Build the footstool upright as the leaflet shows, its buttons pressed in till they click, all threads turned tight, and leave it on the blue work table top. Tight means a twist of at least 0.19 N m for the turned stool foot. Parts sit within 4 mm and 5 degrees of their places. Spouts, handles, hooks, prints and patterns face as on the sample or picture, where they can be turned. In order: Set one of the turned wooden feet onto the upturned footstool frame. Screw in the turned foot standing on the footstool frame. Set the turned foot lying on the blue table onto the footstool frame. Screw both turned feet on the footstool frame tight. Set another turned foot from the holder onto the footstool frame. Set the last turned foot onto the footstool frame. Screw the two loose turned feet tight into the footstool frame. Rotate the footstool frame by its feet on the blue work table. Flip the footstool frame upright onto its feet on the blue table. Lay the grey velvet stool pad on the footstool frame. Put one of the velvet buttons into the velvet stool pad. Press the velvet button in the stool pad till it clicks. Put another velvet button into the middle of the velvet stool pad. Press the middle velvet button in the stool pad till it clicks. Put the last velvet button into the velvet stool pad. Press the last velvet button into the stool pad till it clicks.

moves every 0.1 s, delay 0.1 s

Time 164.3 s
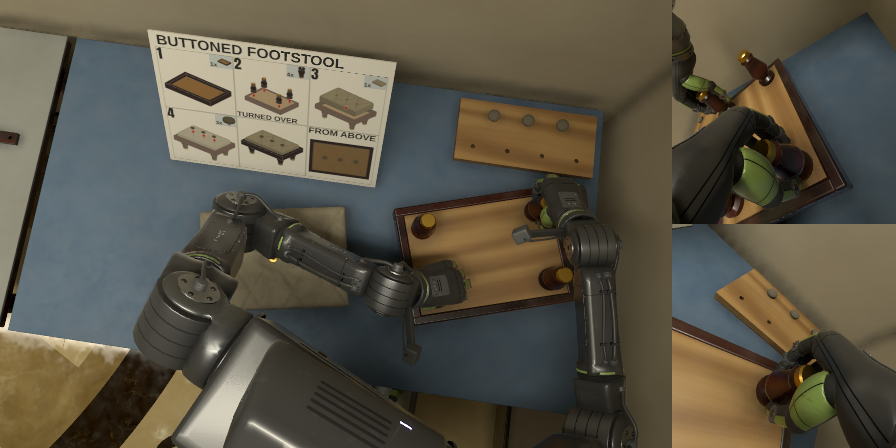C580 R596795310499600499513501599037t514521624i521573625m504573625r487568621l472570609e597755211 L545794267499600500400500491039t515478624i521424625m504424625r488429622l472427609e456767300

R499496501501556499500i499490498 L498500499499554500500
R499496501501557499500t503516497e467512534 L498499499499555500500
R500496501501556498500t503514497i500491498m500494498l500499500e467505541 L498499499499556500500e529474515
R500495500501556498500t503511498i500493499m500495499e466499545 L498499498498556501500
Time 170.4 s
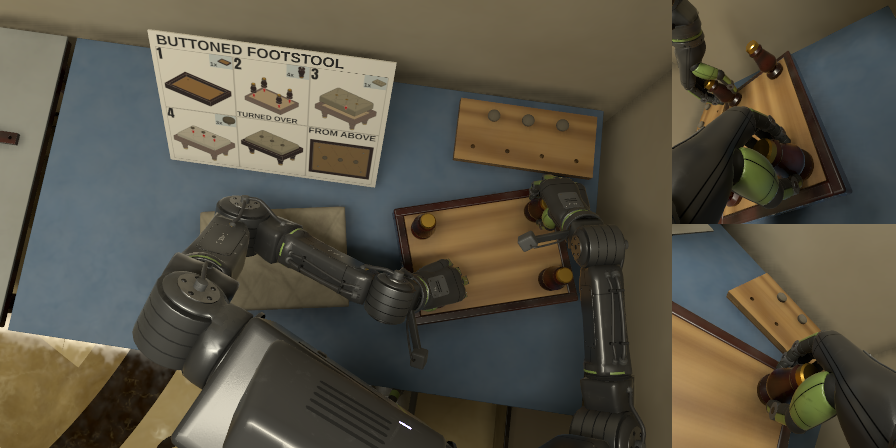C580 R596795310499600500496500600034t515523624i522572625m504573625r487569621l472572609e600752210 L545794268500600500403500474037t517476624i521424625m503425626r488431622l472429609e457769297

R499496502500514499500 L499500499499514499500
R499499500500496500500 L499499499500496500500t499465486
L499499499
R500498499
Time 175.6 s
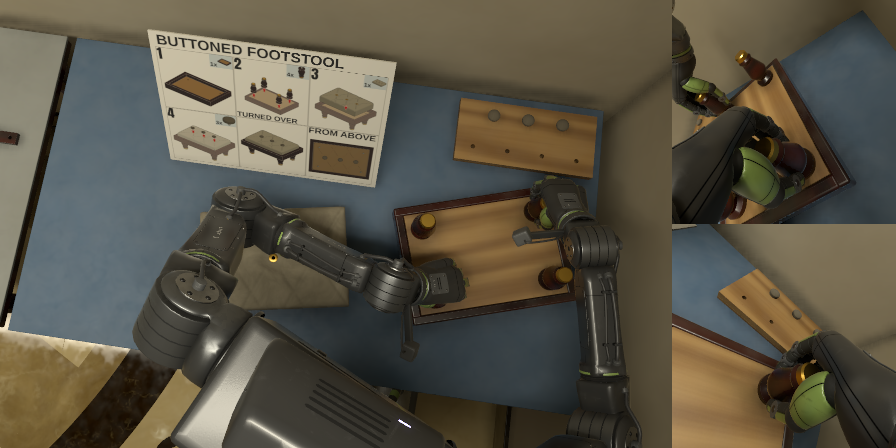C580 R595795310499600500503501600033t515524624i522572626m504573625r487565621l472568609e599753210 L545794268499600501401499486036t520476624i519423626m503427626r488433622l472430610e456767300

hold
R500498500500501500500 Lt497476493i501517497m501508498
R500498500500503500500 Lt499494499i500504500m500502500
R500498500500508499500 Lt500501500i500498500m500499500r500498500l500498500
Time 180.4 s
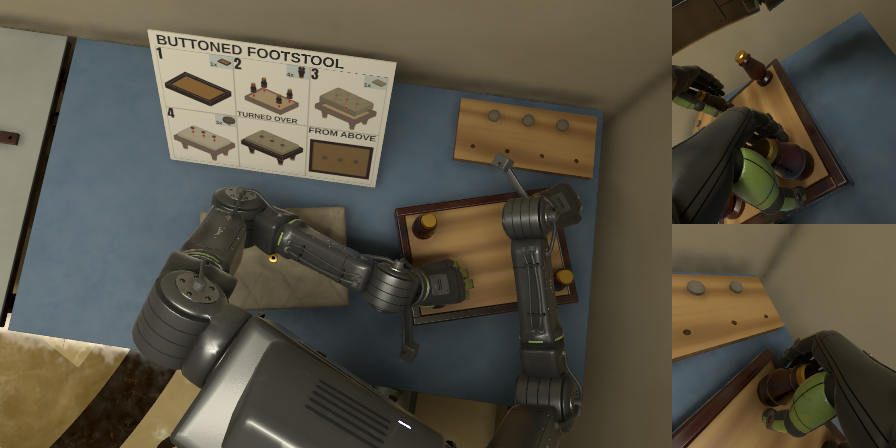C580 R596796310499600499590501543054t515513624i522581626m504581626r487581621l473583609e582763224 L545794268499600500401499487059t516490624i521416625m504416625r488417622l473414609e456767300

R499499499500497500500
R499500499500485500500
R499500499500469501500
R499500499500460501500
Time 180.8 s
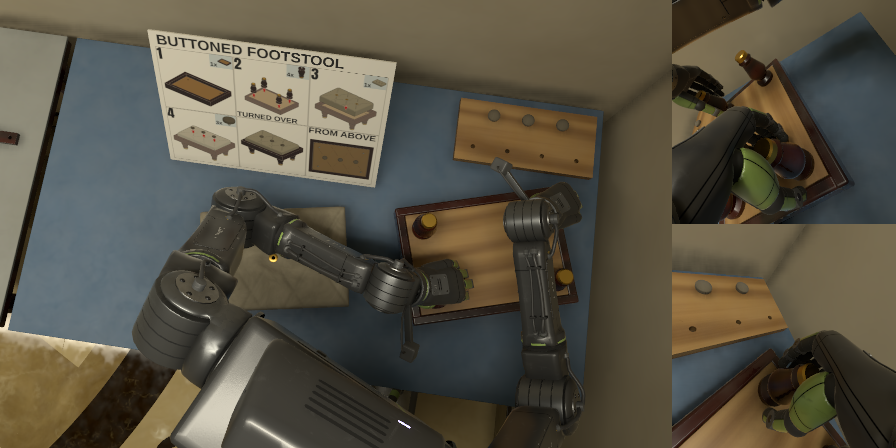C580 R596796310499600499585501552053t515513624i522581626m504581626r487581621l473583609e583763221 L545794268499600500401499487059t516490624i521416625m504416625r488417622l473414609e456767300

R499499498501458501500
R499499498501459501500
R499499499500459501500
R499499500500459501500
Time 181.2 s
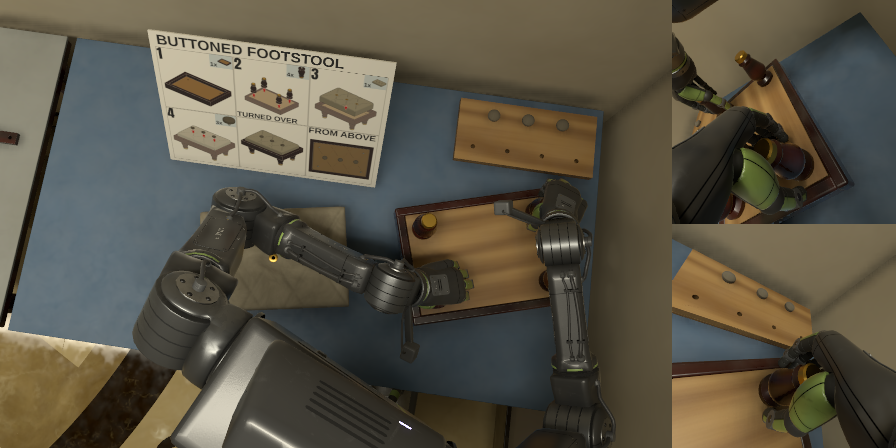C580 R596796310499600499541501591053t515513624i522581626m504581626r487581621l473583609e593758212 L545794268499600500401499487059t516490624i521416625m504416625r488417622l473414609e456767300

R500498500501460501500
R500498500501474501500
R500498499501490501500
R498499499
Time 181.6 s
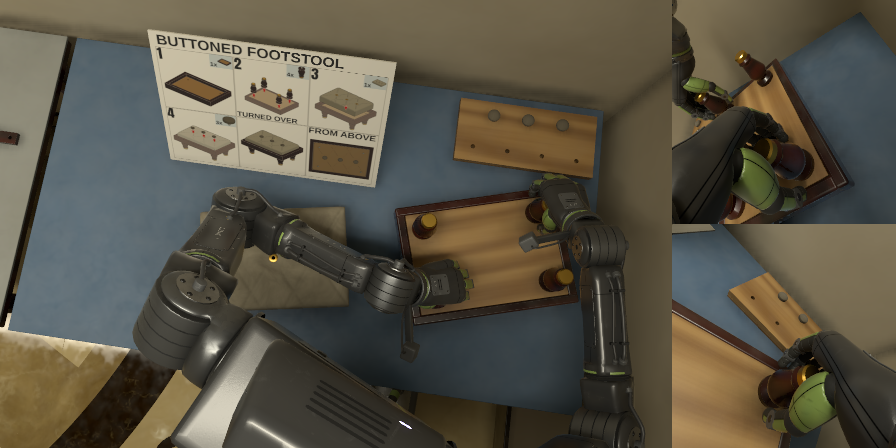C580 R596796310499600499491500600053t515513624i522581626m504581626r487581621l473583609e600752210 L545794268499600500401499487059t516490624i521416625m504416625r488417622l473414609e456767300

R499499500500500500500t500505500i499495500m500495500r500495500l500496500
R499499500
Rt500505500i500494500m500494500r500495500l500496500
Rt500504500i500494500m500494500r500495500l500496500
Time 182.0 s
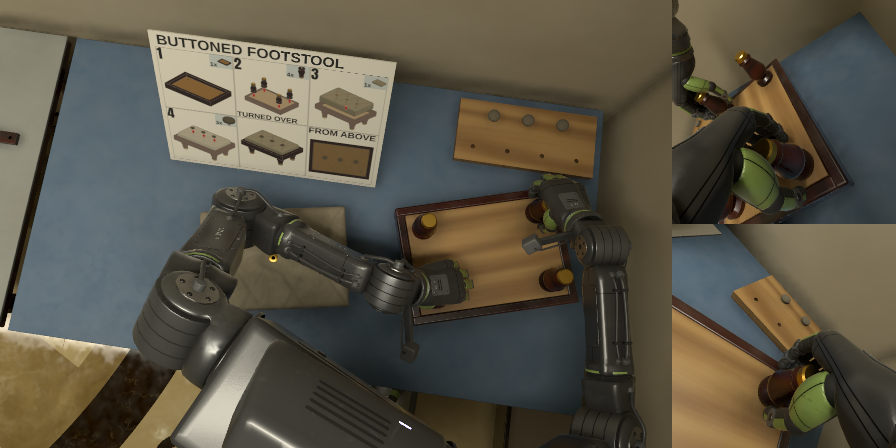C580 R596796310499600500489500599046t515516624i521578626m504577626r487577621l473580609e600752210 L545794268499600501401499487059t516490624i521416625m504416625r488417622l473414609e456767300

Rt500504500l500496500
Rt500504500l500496500
Rt500504499i500496499r500496500l500494500
Rt500510498i500493498m500497499r500494500l500493500
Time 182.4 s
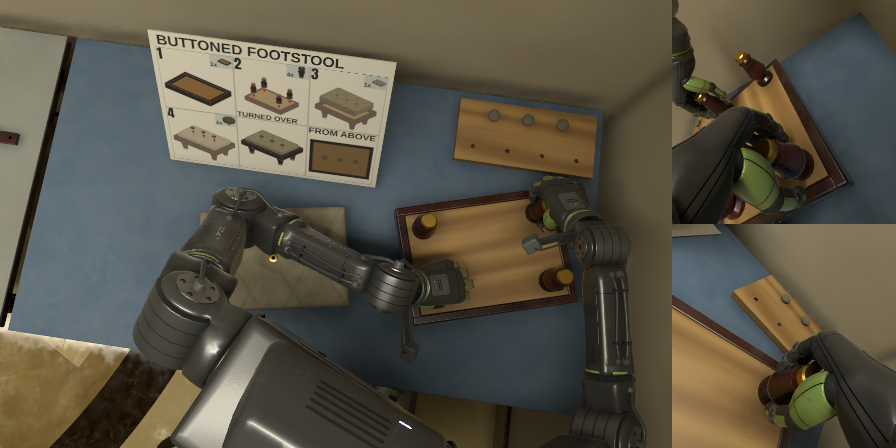C580 R596796310499600500489500599037t515520625i521572626m504572626r487572621l473575609e600752210 L545794268499600500401499487059t516490624i521416625m504416625r488417622l473414609e456767300

Rt501512497i500492498m500496498r500494500
R499498500500499500500t501509499i500495499
R499498500500498500500i500495499r500497500l500498500
Rt500506499
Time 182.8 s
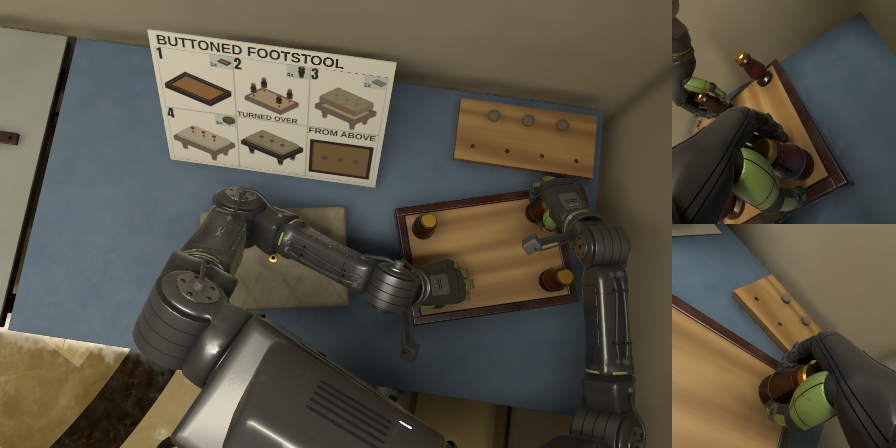C580 R596796310498600499489500599033t515522624i521570625m504571625r487566621l472568609e600752210 L545794268499600500401499487059t516490624i521416625m504416625r488417622l473414609e456767300

Rt500505499i499496499m501498500r500499500
Rt499504499i499497500
Rt499503500
Rt499505499
Rt501517497i500491498m500494499
Rt502531490i500484495m500491497
Rt503538485i499480493m500488496
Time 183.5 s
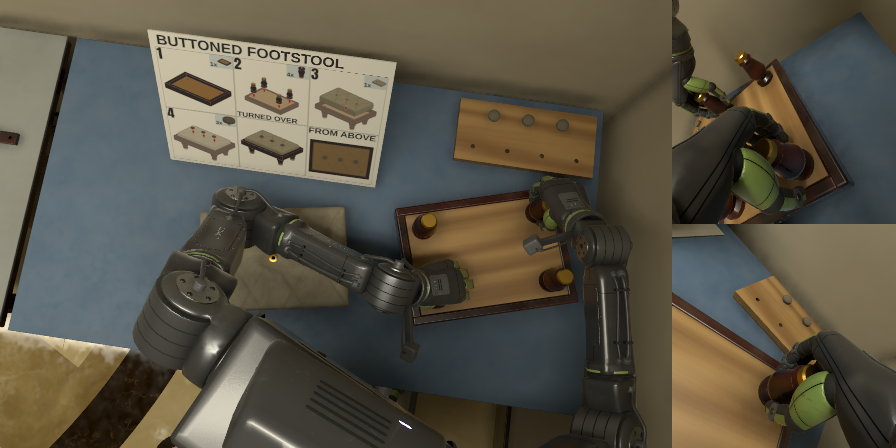C580 R596796310498600499487500599033t516522624i521569625m504571625r487565621l472567609e600752211 L545794268499600500401499487059t516490624i521416625m504416625r488417622l473414609e456767300

hold
R499497501500505500500t503537486i499478493m501486496r500498500l500498500
R499497501500511500500t503536486
R499497501500514499500
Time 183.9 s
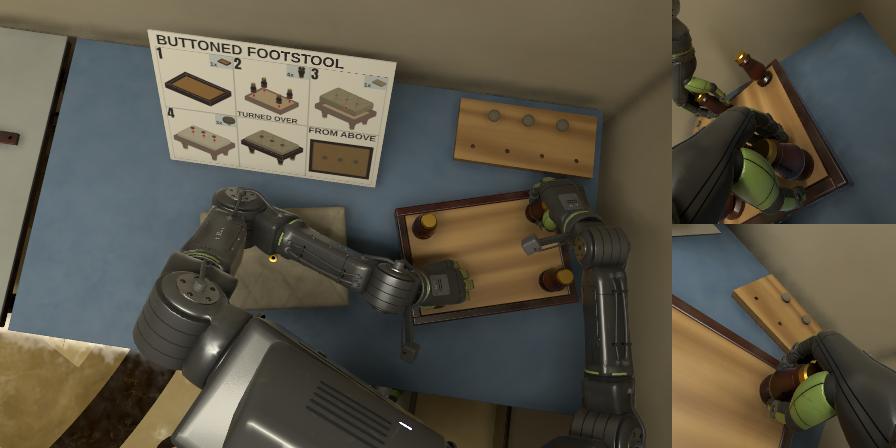C580 R596796309498600500492500600030t514525624i522569625m504571625r487564621l472566609e600752210 L545794268499600501401499487059t516490624i521416625m504416625r488417622l473414609e456767300

R499497501500514499500t505536486
R499496501500510499500
Rt509536486m500485495
hold
